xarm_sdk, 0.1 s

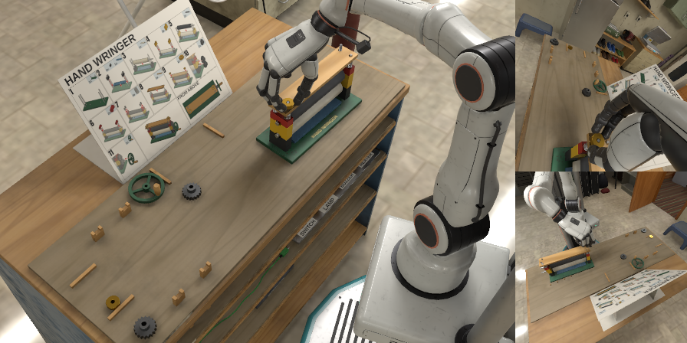R 466 -215 195, 1 0 -100, 80 61 0, 20, tips 23 44 176, 33 85 176, 8 86 177, -14 57 89, -30 56 81. Camera 212 754 1172, 20 -59 -78, -94 -33 1
arm.set_servo_cartesian([466.2, -215.4, 195.0, 179.9, 0.3, 127.3])
arm.set_gripper_position(128)
arm.move_thumb(22.8, 44.0, 175.9)
arm.move_index(33.5, 85.1, 176.4)
arm.move_middle(8.3, 86.4, 176.6)
arm.move_ring(-13.6, 57.4, 89.2)
arm.move_little(-29.8, 56.4, 80.5)

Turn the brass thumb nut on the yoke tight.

arm.set_servo_cartesian([467.8, -214.8, 195.8, 179.7, -0.2, 124.8])
arm.set_gripper_position(29)
arm.move_thumb(24.8, 76.0, 164.4)
arm.move_index(31.5, 72.6, 172.4)
arm.move_middle(8.3, 71.9, 170.6)
arm.move_ring(-14.2, 57.9, 85.1)
arm.move_little(-29.2, 56.9, 77.9)
